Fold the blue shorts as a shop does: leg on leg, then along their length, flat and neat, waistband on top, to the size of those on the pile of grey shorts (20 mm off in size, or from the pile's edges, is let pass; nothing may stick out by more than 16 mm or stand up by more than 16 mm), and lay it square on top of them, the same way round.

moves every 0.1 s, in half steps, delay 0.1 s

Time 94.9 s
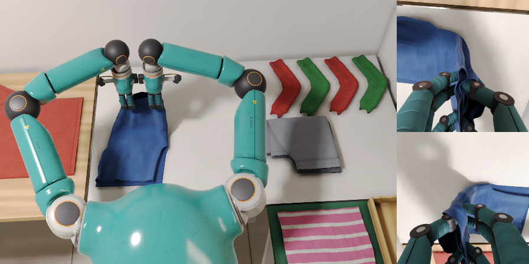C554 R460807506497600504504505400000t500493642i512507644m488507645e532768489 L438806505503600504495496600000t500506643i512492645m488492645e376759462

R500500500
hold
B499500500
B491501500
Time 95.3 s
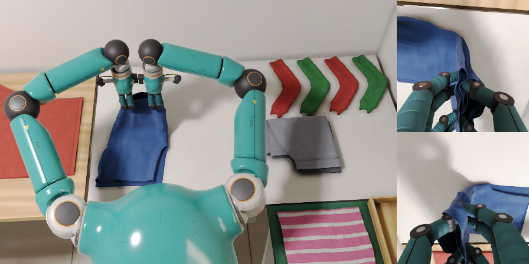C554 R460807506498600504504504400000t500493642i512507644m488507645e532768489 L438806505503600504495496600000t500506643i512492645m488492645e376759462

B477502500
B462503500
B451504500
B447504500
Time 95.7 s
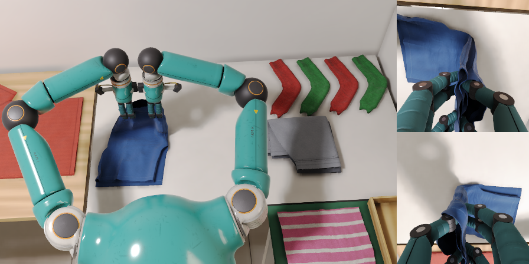C554 R461807492498600504504504400000t500493642i512507644m488507645e533768475 L439806491503600504495497600000t500506643i512492645m488492645e376759448

B448504500
B456504500
B469503500
B486501500
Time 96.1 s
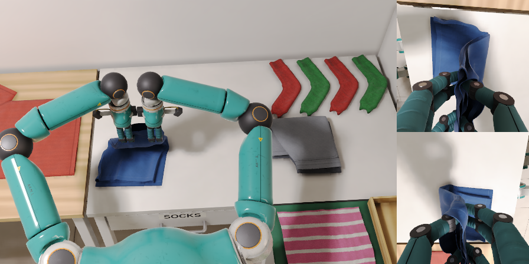C554 R462807471498600505504505400000t500493642i512507644m488507645e534768455 L440806470503600504495496600000t500506643i512492645m488492645e377759428

hold
hold
hold
L499498496
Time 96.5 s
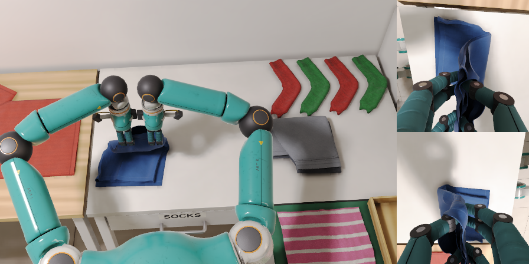C554 R462807472498600504504504400000t500493642i512507644m488507645e534768455 L440807471503600504495496600000t500506643i512492645m488492645e377759428

hold
hold
hold
R500502494502500501500 L500502494502500501500
R500504487504500501500 L500504487504500499500
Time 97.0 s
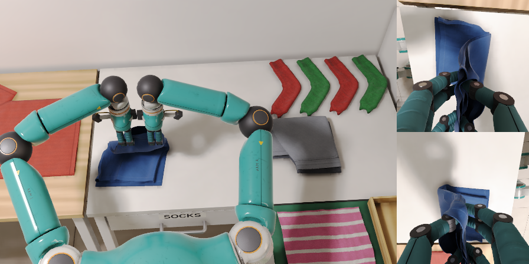C554 R462807472498600504504504400000t500493642i512507644m488507645e534768455 L440806471503600504495496600000t500506643i512492645m488492645e377759427

R501506484504500501500 L501506484504500499500
R501508482506500500500 L501510482506500500500
R501510482506500500500 L502512480506500500500
R502512480506500502500 L500510479506500500500
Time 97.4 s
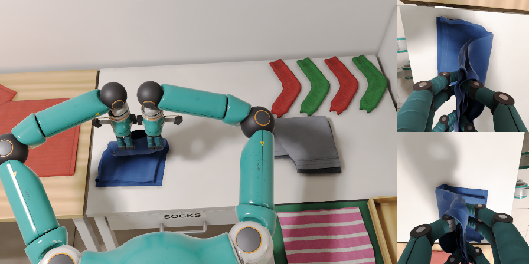C554 R462809468497600508504509400000t500493642i512507644m488507645e536769455 L440808467503600508495492600000t500506643i512492645m488492645e374759426

R502512478508500502500 L500512479506500500500
R502514478508500500500t500517491 L501514477506500500500m500515493
R501516477508500500500 L501516477508500500500
R500516479508500502500 L501516477508500500500
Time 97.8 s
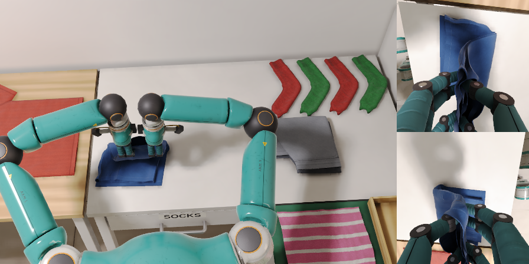C554 R462812463496599514504514401000t500493642i512507644m488507645e537769455 L440811462503599514495486599000t500506643i512492645m488492645e371759424

R502518478506500502500i500487494 L501518477508500500500
R502520478506500500500 L501520477508502500500
R500522479508500500500 L501524477506502500500
R500524479508500500500m500486494 L500524479507500498500
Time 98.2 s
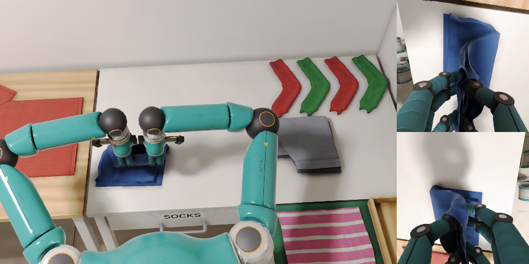C554 R463816458496598520504520402000t500493643i512507644m488508645e538770455 L440815458502598520496480598000t500506643i512492645m488492645e368760422

R502526480506500502500 L500524479509500498500
R502526480506500502500 L502526480508500500500
R501526482508500500500e500498500 L501526482506500500500
R501526484508500500500e496500501 L501526482506500500500e496504499
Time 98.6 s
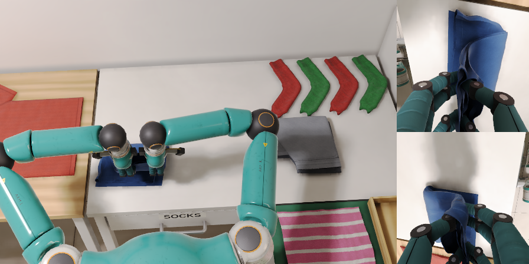C554 R463822454495597525504525403000t500493643i512506644m488507645e538772455 L441821453503597526496474596000t500506643i512492645m488492645e366761422

R500526485506500500500m500486493 L501526484506500500500e496502499
R502526486506500502500 L500526485506500500500e498502499
R502526488506500502500 L500526487506500500500
R502526488506500502500 L499526489506500500500
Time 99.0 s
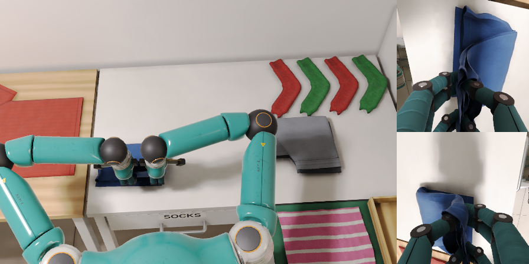C554 R463827451494595530504531405000t500493643i512506644m488507645e537774456 L441826450503595531496469595000t500506643i512492645m488492645e366762422

R499524489506500500500 L500526492504500499500
R500522492506500500500 L500524492504500499500
R500522494504500501500 L500522492504502499500
R502522494504500501500 L500520492504502499500
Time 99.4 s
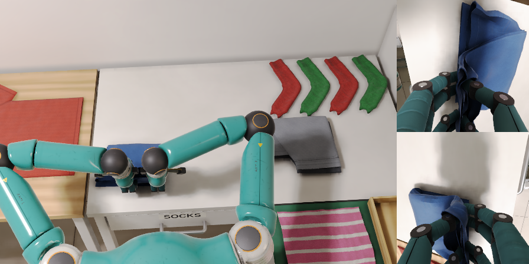C554 R463832449494594535504535406000t500493643i512506644m488507645e536776456 L441832448503594535496465594000t500506643i512492645m488492645e366765423

R501520496504500501500 L500518494504500501500
R499514496504500501500 L499516496504500501500
R501508498
L500502500
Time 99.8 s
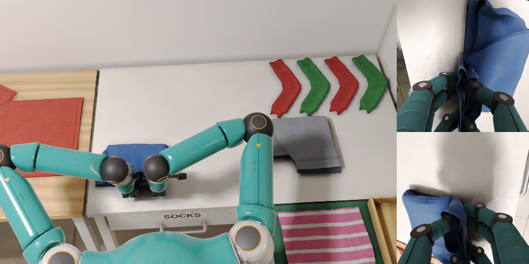C554 R463836448493593537504537407000t500493643i512506644m488507645e535778457 L441836447503593537496463593000t500506643i512492645m488492645e366767424

hold
R500500500
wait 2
L499500502
hold
L499502502
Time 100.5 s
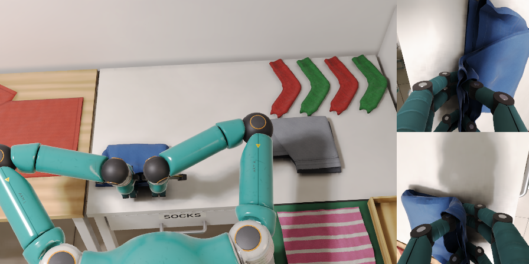C554 R463836448493593537504537407000t500493643i512506644m488507645e535778457 L441835447503593537496463593000t500506643i512492645m488492645e366766424

hold
hold
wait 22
R501500498496500499500 L499498498496498499500
R501500496490500499500t500512494i500491497m500490496 L499498496490498499500t500488494i500511495m500511495
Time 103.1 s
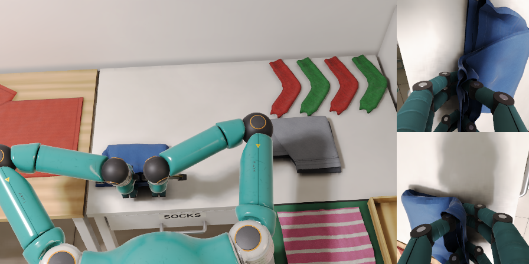C554 R463836448493593536504536407000t500493643i512506644m488507645e535778457 L441835447504593536496464593000t500506643i512492645m488492645e366767424

R499498496488500498500t500500499i500501500m500500499 L499498496488500498500t500500499i500501499m500501499
R500498494488498498500t500492502i500508502m500507501 L502500494490500499500t500509502i500494501m500494501
R500498492488498498500t500487503i500513502m500512502 L500498494490500499500t500514503i500490502m500489502
R502498494490500499500i500510502m500510502 L500498494488500498500m500491502
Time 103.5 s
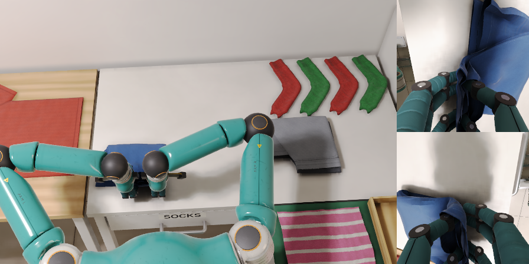C554 R463836446494596527505528404009t500486644i512512646m488513646e536778457 L441835446504596528496472596009t500513644i512487646m488487646e365767423

R502498494489500501500t500490501i500509501m500509501 L500498494488500498500t500511502i500491501m500491501
R500498492487500500500t500496500i500504500m500504500 L500498494489500501500t500504500i500496500m500496500
R500496492488500498500t500496500i500505500m500504500 L500496492489500501500t500504500i500495500m500495500
R500496492490500499500t500497500i500504500m500504500 L500496492490500499500
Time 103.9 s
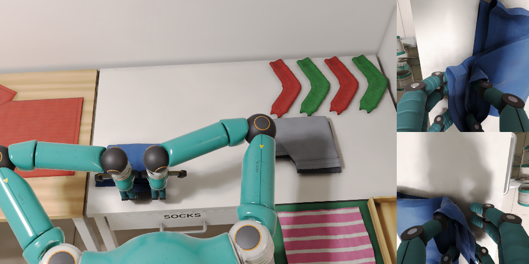C554 R463835445494598519505519402026t500478645i512521647m488521647e537779457 L441835444504598520495480598026t500522646i512479647m488479647e365767423

R501498490490500499500t500496500i500504500m500504500 L500498492490500499500t500504500i500496500m500496500e501494498
R499498489490500499500t500496500i500504500m500504500 L501498490490500499500
R499496489490500499500m500503500 L502496488490500499500t500504500i500496500m500496500
R500496487490500499500t500496500i500504500m500504500 L500496487490500499500
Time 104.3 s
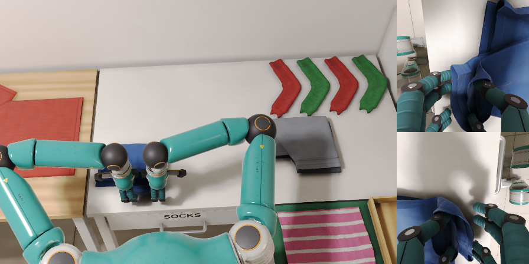C554 R463835442495599512505512401035t500473645i512525647m488525647e537780457 L441834441505599512495488599034t500526646i512475647m488475647e365766423

R502496488490500499500 L500496487489500501500t500504500i500496500m500496500
R502496488490500499500t500497500i500503500m500503500 L502496488489500501500
R502496488492500500500i500502500m500502500 L502496488492500500500i500497500m500497500
R502496488496500501500t500498500i500502500m500502500 L499496489t500502500
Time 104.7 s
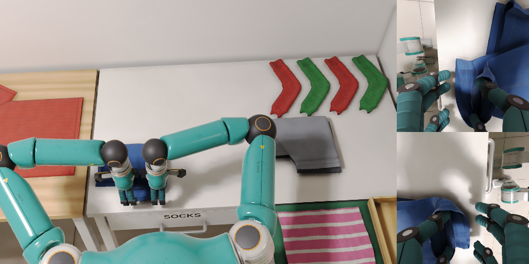C554 R464834439495600505505505400041t500470645i512529647m488529647e538780457 L441833438505600505495495600041t500530646i512472647m488471647e365766423

R502494488496500501500 L500496487496500499500
R502494488t500498500i500502500m500502500 L502494488t500502500i500498500m500498500
R499494489498500499500 L502492488496500499500
R500492487496500499500t500498500i500502500m500502500 L502490488496500501500t500502500i500498500m500498500
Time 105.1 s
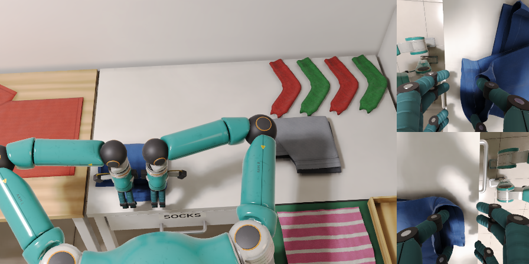C554 R464833437495600503505503400044t500469645i512530647m488530647e538780457 L441832436506600503495497600045t500531646i512470647m488470647e365766423

R501490490 L501490490
R500488492498500501500 L500490492498500499500
R500488494498500501500e499488498 L498490493
R499486496498500499500 L499486496498500499500
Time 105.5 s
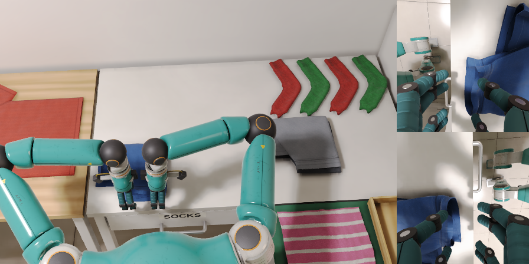C554 R464830434495600500505500400047t500467645i512531647m488532647e537778457 L441830434506600501495499600047t500533646i512469647m488468647e365765422

R501482496 L499482496e502484494
R501478496 L499478496e500484494
R501476496 L497478495e498490493
R501474496 L497476495e498486491
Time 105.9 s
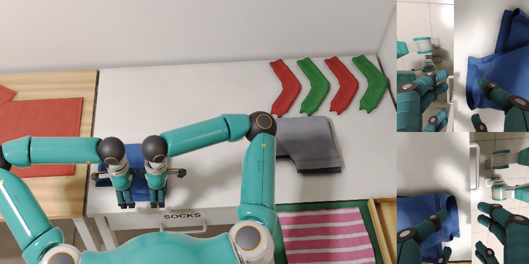C554 R464826434495600500505500400047t500467645i512531647m488532647e537775456 L441825433506600500495500600047t500533646i512469647m488468647e364762421

R502470499 L497472497e498486491
R502472499 L496474499
R500482500 L498484499
R500494500 L500494500
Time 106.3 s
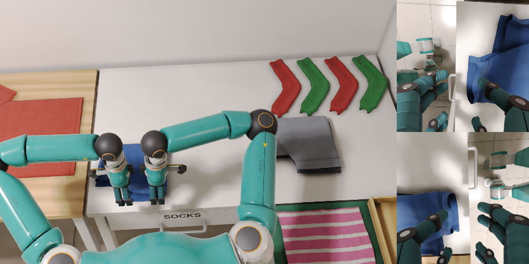C554 R464820433495600500505500400047t500467645i512532647m488532647e537772455 L440820432506600500495500600047t500533646i512469647m488468647e364760419

hold
hold
R497500516i500499500m500499500 L495500515t500499500i500501500m500501500
R497500532498500499500t500504499i500497499m500497499 L490500533499500502500t500496499i500504499m500504499
R495500544t500502500i500498500m500498500 L487500544498500501500t500498500i500502500m500502500
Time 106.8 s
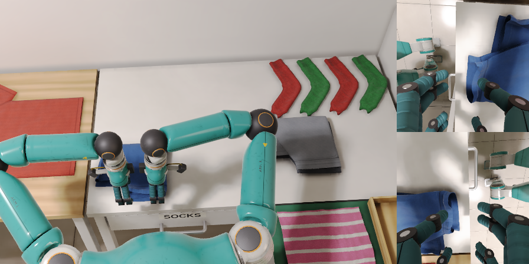C554 R464820436495600500505500400047t500467645i512531647m488531647e538773455 L440820435506600500495500600047t500533646i512469647m488469647e364761419

R494500548498500499500t500504499i500497499m500497499 L488500547498500501500t500496499i500503499m500503499
R493500550t500499500i500500501m500500501 L485500550t500500501i500500499m500501500
R493500550499500498500t500500501 L485500552498500501500i500499500m500499500
R492502554 L483502556t500501500i500499500m500499500
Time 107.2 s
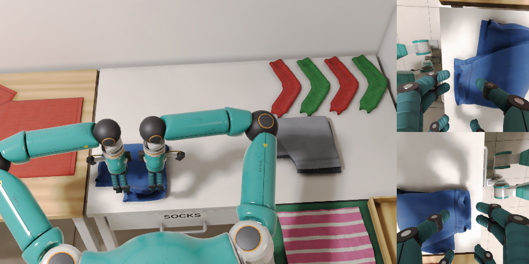C554 R463820445496600498505498400042t500470645i512529646m488529646e538774456 L437820444505600499495502600041t500529645i512472646m488471646e364762420

R492504556498500499500 L483504558498500501500e510504509
R492504554496500499500 L483504556
R495504553i500499499m500499499e489502503 L486502554499500502500
R493504552498500499500e489498501 L484506554497500503500
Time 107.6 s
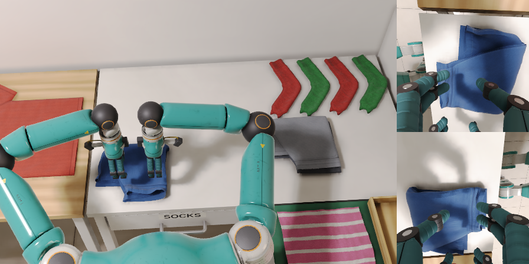C554 R461821458497600495505495400043t500470646i512530647m488530647e535776457 L433820457504600496495504600043t500530645i512471646m488471646e367764423

R493506550498500499500 L485508552
R494508548498500499500 L485508550498500501500
R493510546498500499500 L486508546
R494510542499500498500 L489510545499500502500
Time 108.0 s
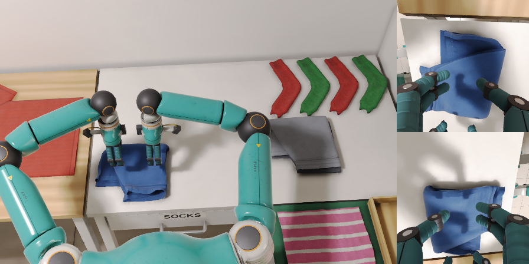C554 R460822469498600493505493400042t500470646i512529646m488529646e532778457 L430822468503600493495507600043t500530645i512471646m488471646e370767427

R495512538499500498500 L488510540497500503500
R494512534498502499500 L489512536
R495512530498502499500 L492512533498500501500
R496512526498500499500 L491512529
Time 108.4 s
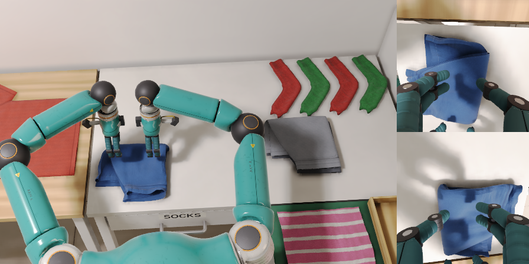C554 R459825477499600491504491400042t500470646i512529646m488529646e528779457 L428824477502600491495509599043t500530645i512471646m488471646e374769430

R498514522498500499500 L493512525499500502500
R498514520498500499500 L494512521499500502500
R497512518498500499500 L496512520498500501500
R496510513 L495510515
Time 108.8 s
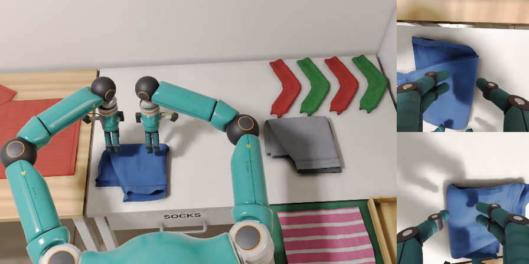C554 R458827482500599490504490401042t500470646i512529646m488529646e526781458 L426827482501599490495510599043t500530645i512471646m488471646e377771432

R497508510 L497508512
R498504506500500500500 L498504506
R499502502 L501502502
hold
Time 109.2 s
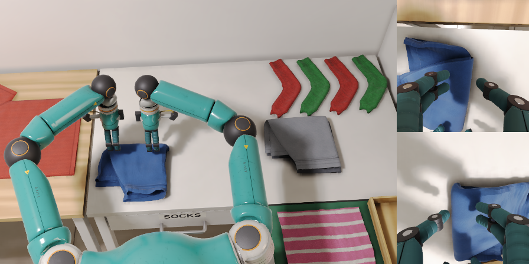C554 R458829484500599489504489401042t500470646i512529646m488529646e524782458 L426828484500599489495511599043t500530645i512471646m488471646e378772433

hold
R500504500 L500504500
R500510500 L500510500
R502516501 L500516500
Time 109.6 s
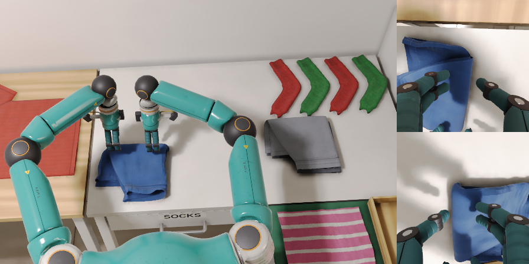C554 R458830484500599489504489401042t500470646i512529646m488529646e524782458 L426830484501599489495511599043t500530645i512471646m488471646e378773433

R500518500 L500518500
R499518502 L500520500
R499520502e498502501 L500520500499500502500
R499520502501500498500 L499520502
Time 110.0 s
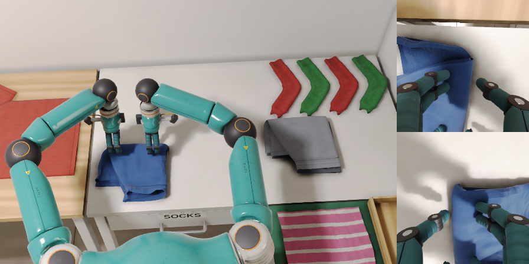C554 R458834484500599489504489401042t500470646i512529646m488529646e524784458 L426833484500599489495511599043t500530645i512471646m488471646e378774433

R500516500 L499518502
R500516500 L500516500
R500512500 L500512500
R500508500
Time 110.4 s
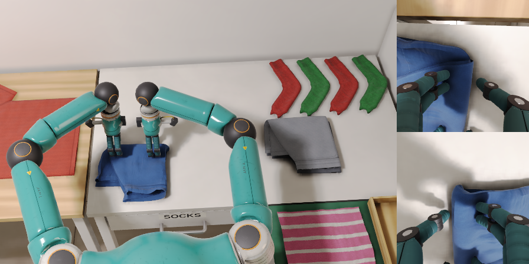C554 R458838484501599489504489401042t500470646i512529646m488529646e524785458 L426837484500599489495511599043t500530645i512471646m488471646e378776434

L500502500
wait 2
Ri500501501 L500502500
R500504500 L500504500
R500506500 L500506500498502499500
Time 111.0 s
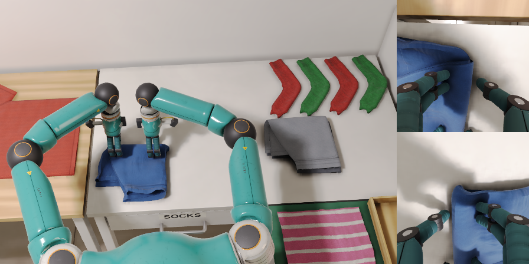C554 R458838484501599489504489401042t500470646i512529646m488529646e524786458 L426838484500599489495511599043t500530645i512471646m488471646e378776434

R500506500 L500508500
R500506500 L501508498500500500500
R501508498 L501506498
L498504499
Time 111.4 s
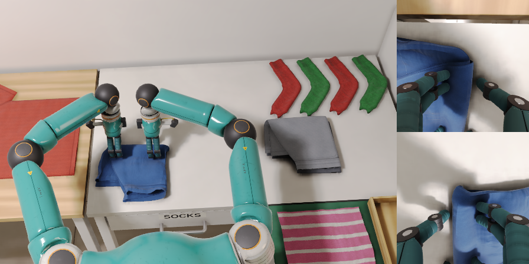C554 R458839484501599489504489401042t500470646i512530647m488529646e524786458 L426839484500599488496512599042t500530645i512471646m488471646e378777434

R500504500m500501501 Li500499501m500500501
L500506500
R500506500 Lm500499501
Ri500500499
hold
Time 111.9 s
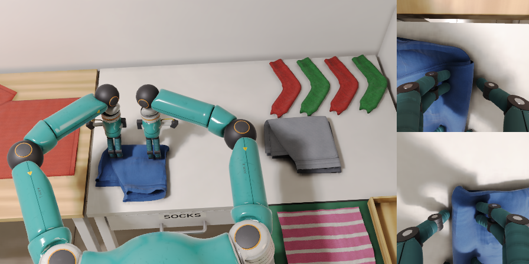C554 R458840484501599489504489401042t500470646i512529646m488528647e524787458 L426839484500599488496512599042t500530645i512472647m488471646e378777434

Li500498501
hold
Ri500501501
R500504500498500499500t500503499i500500501m500499500 L499506498t500498500i500501500m500501500
R501506498t500506498i500497500m500496499 L499506496501500498500t500495499i500504499m500504499
R499506496498498501500t500502500i500500501m500499500 Lt500499500i500501500m500501500
R499504496498500501500t500505499i500497500m500496500 L499504496498500499500t500495499i500504500m500504500
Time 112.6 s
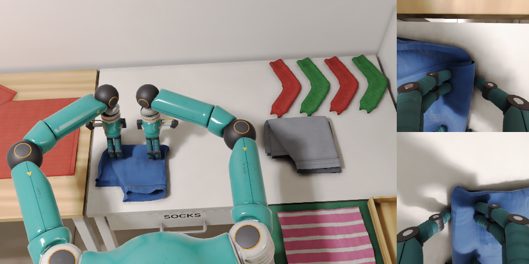C554 R458840484501599488504488401037t500473645i512528646m488526646e524787458 L426839484501599488496512599037t500528645i512474646m488474646e378777434

R501504496498500499500t500510498i500493499m500492499 Lt500498501i500502501m500502501
R501504496498500499500t500516495i500488497m500488497 L499504496498500499500t500496499i500502500m500502500
R499506496498500499500t500514495i500489497m500488497 L499506496498500499500t500490498i500507499m500507499
R499504498498500499500t500510497i500491498m500490498 L499506496t500484495i500512497m500512497
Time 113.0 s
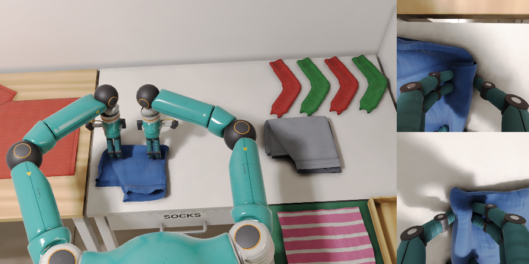C554 R458840483501599486505486401018t500484642i512520644m488519645e524787458 L426839483501599486496514599031t500525645i512477646m488477646e378777434

R501504496496500499500t500506499i500493499 L499504498498500501500
R501504496i500495500 L499504498t500489497i500510498m500510498
R501504498498500501500m500494499 L499506498498500499500i500509498m500508498
R501504496496500501500t500503500m500495499 L499504496496500499500m500508498
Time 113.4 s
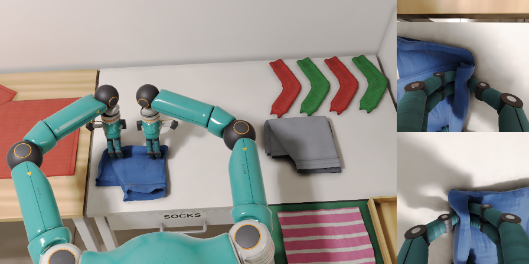C554 R458840482500599484505484401009t500489641i512515644m488514644e524788458 L426839482501599485496515599012t500513642i512485644m488485644e378778434

R501506496t500506499i500494499m500493499 L499506496496500501500t500491497i500508498m500508498
R501506496496500499500 L499506496
R501504496t500508498i500493499m500492498 L497506495496500501500i500507498m500507498
R501504496496500499500t500508497i500493498m500492497 L497506495t500492498i500508498
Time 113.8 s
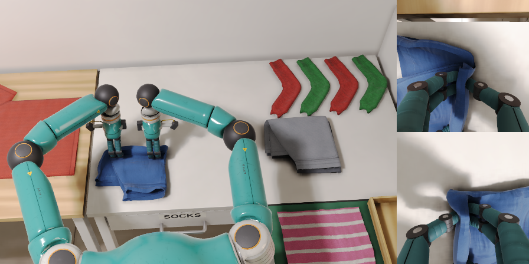C554 R458840481501598481505481402006t500490642i512513644m488513645e524788458 L426839481501598482496518598007t500511642i512487644m488487644e378778434

R501506496t500509497i500493498m500491497 L497506497496500501500
R501506496496500499500 L497506497m500507498
Ri500493498 Lt500491497i500509497m500508498
Rt500509496i500492497m500491497 L497506497m500509498
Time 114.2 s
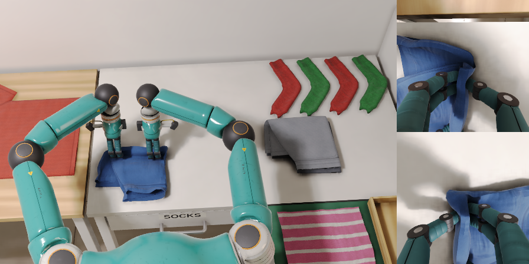C554 R458840480501598479505479402006t500490643i512513645m488512645e523788458 L426839481501598480496520598006t500510643i512488645m488487645e379778434

R502504501
hold
Lt500491496i500509497m500509497
R502506499
hold
L498506499t500490496
hold
